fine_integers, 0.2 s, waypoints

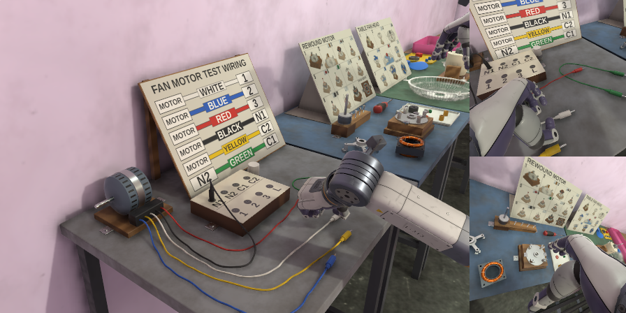R 520 43 1073, 0 0 -100, 100 0 0, 96, tips 15 -12 123, 21 106 124, 4 106 125, -13 107 122, -28 104 102. L 268 538 838, 23 -44 -87, -88 -48 0, 13, tips 17 -27 107, 17 -67 108, 7 -43 74, -10 -40 66, -22 -39 60. Camera -381 954 1326, 86 -27 -43, -30 -95 0
51952,4307,107301,-22220,-22199,-8,9600,1495,-1201,12307,2111,10563,12425,395,10632,12533,-1254,10667,12163,-2814,10435,10223,26804,53778,83770,24097,-14330,6382,1301,1682,-2710,10663,1721,-6694,10786,655,-4327,7407,-957,-4049,6586,-2173,-3881,5977

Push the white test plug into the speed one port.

51954,4314,107296,-22219,-22202,-5,9600,1492,-1200,12307,2112,10562,12425,393,10631,12533,-1256,10666,12164,-2815,10435,10224,26812,53778,83785,24126,-14322,6375,1327,1648,-2629,10618,1713,-6678,10787,655,-4368,7358,-958,-4055,6556,-2158,-3875,5977
